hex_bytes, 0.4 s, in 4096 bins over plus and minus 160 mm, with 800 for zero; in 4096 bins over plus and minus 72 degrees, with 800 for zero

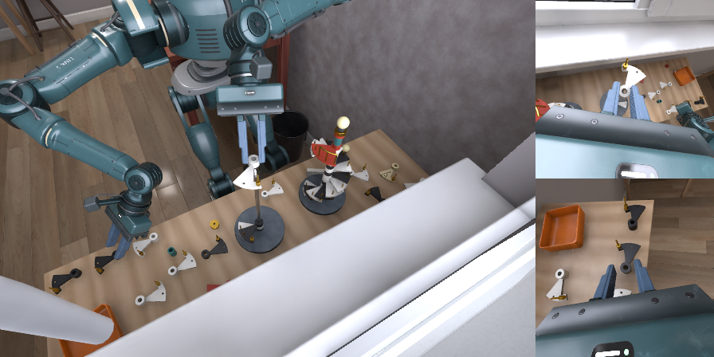R -379 641 237, -48 72 -50, -72 0 70, 32. L -29 378 309, 4 71 -71, -100 -1 -7, 18. Base. Camera 677, -1 82 57, 100 1 0

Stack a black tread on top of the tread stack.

7E98038A8800800800FB67317E99228068047FCFFF800800800
